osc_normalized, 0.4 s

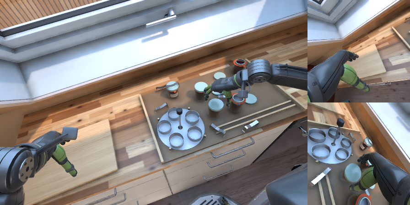R 435 -261 119, 0 2 -100, 90 43 1, 83, tips 14 -2 124, 24 96 125, 6 96 125, -10 41 65, -22 40 58. L 463 336 306, 0 0 -100, -100 0 0, 96, tips 15 12 123, 21 -106 124, 4 -106 125, -13 -107 122, -28 -104 102. Base. Camera 149 156 720, 60 -23 -77, -53 -84 -16

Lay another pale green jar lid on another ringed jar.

[0.300, -0.384, 0.072, -0.015, -0.012, 0.000, -0.73, 0.000, 0.000, 0.000, 0.000, 0.000, 0.000, 0.000, 0.000, 0.000, -0.001, -0.006, 0.009, 0.002, -0.006, 0.009, 0.000, 0.000, 0.000, 0.000, 0.000, 0.000, -1.00, 0.000, 0.000, 0.000, 0.000, 0.000, 0.000, 0.000, 0.000, 0.000, 0.000, 0.000, 0.000, 0.000, 0.000, 0.000, 0.000, 0.000, 0.000]
